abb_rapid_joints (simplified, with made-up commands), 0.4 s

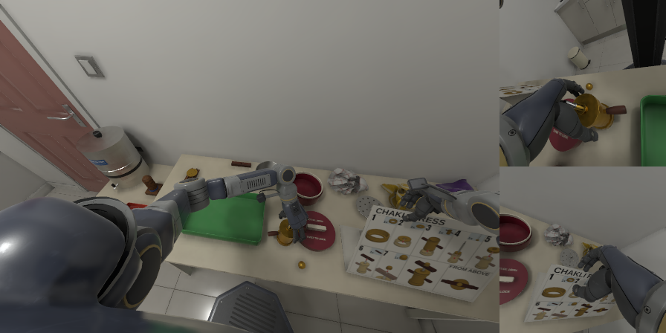R joints 75 68 -75 113 49 -84 41, 473 -325 313, 0 0 -100, 98 -21 0, 36, tips 15 21 124, 24 72 125, 6 72 125, -10 40 66, -21 39 59. L joints 14 50 -76 67 85 -82 -86, 394 -30 107, 0 0 -100, 66 75 0, 87, tips 15 5 124, 24 -97 125, 6 -98 125, -10 -42 59, -21 -40 54. Torso joints 702. Base. Head 20 49. Camera 108 26 761, 62 23 -75, 35 -94 0
T_ROB_R: MoveAbsJ [74.7,67.9,-74.8,113.4,49.5,-84.3,41.1], v10, fine, tool0;
T_ROB_R: g_MoveTo 35.9;
T_ROB_R: Set_thumb [14.8,21.4,124.3];
T_ROB_R: Set_index [23.6,72.4,125.2];
T_ROB_R: Set_middle [6.3,72.4,125.0];
T_ROB_R: Set_ring [-9.5,40.2,66.3];
T_ROB_R: Set_little [-20.9,39.2,59.3];
T_ROB_L: MoveAbsJ [14.0,50.2,-76.1,67.0,85.4,-81.5,-86.0], v10, fine, tool0;
T_ROB_L: g_MoveTo 87.3;
T_ROB_L: Set_thumb [14.8,4.8,124.3];
T_ROB_L: Set_index [23.8,-97.4,125.3];
T_ROB_L: Set_middle [6.3,-97.6,125.3];
T_ROB_L: Set_ring [-9.8,-41.6,59.5];
T_ROB_L: Set_little [-21.4,-40.1,53.9];
Set_torso [702.1];
Set_base [0.0,0.0,0.0];
Set_head [20.3,48.7];

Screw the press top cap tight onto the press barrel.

T_ROB_R: MoveAbsJ [74.7,68.0,-74.6,113.4,49.6,-84.3,41.0], v10, fine, tool0;
T_ROB_R: Set_thumb [14.9,22.0,124.2];
T_ROB_R: Set_index [23.6,72.3,125.2];
T_ROB_R: Set_middle [6.3,72.3,125.0];
T_ROB_R: Set_ring [-9.6,40.3,66.2];
T_ROB_R: Set_little [-20.6,39.1,59.4];
T_ROB_L: MoveAbsJ [32.4,36.4,-81.8,88.9,59.1,-64.6,-40.1], v300, fine, tool0;
T_ROB_L: g_MoveTo 83.9;
T_ROB_L: Set_thumb [14.8,3.1,124.3];
T_ROB_L: Set_index [23.2,-96.6,125.4];
T_ROB_L: Set_middle [6.2,-96.6,125.3];
T_ROB_L: Set_ring [-9.9,-39.6,64.2];
T_ROB_L: Set_little [-21.5,-40.0,56.6];
Set_torso [701.1];
Set_base [-0.1,0.0,0.0];
